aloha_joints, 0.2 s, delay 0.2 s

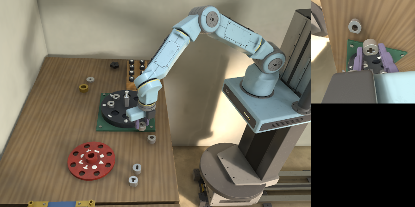R joints 6 56 30 78 -48 63 -87, 665 118 84, 0 0 -100, 98 22 0, 33. Torso joints 580. Camera 926 880 880, -28 -71 -65, -95 30 7
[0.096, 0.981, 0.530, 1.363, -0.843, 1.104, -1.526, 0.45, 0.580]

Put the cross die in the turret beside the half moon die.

[0.179, 1.017, 0.439, 1.231, -0.760, 1.157, -1.348, 0.00, 0.580]
